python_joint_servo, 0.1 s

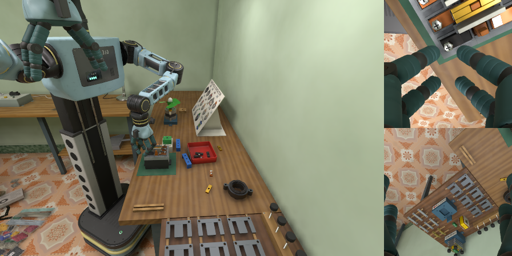R joints 135 61 -99 100 -62 116 144, 400 -299 507, 0 0 -100, 18 98 0, 112, tips 19 -66 131, 19 66 131, -19 66 132, -19 -66 131. L joints 74 9 -101 98 -108 79 94, 352 -48 112, 0 0 -100, 100 4 0, 15, tips 19 16 131, 19 -16 131, -19 -15 131, -19 16 131. Torso joints 790. Base. Camera 806 -546 582, -36 80 -48, 90 43 3
right.servo_j([2.358, 1.070, -1.733, 1.743, -1.088, 2.016, 2.507])
right.gripper.move(0.112)
right.move_thumb(0.019, -0.066, 0.131)
right.move_index(0.019, 0.066, 0.131)
right.move_middle(-0.019, 0.066, 0.132)
right.move_ring(-0.019, -0.066, 0.131)
left.servo_j([1.288, 0.158, -1.757, 1.709, -1.887, 1.387, 1.642])
left.gripper.move(0.015)
left.move_thumb(0.019, 0.016, 0.131)
left.move_index(0.019, -0.016, 0.131)
left.move_middle(-0.019, -0.015, 0.131)
left.move_ring(-0.019, 0.016, 0.131)
torso.move(0.790)
base.move(0.000, 0.000, 0.000)

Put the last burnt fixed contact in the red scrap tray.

right.move_thumb(0.019, -0.066, 0.132)
right.move_ring(-0.019, -0.065, 0.131)
left.servo_j([1.268, 0.148, -1.776, 1.684, -1.907, 1.365, 1.632])
left.move_middle(-0.019, -0.016, 0.131)
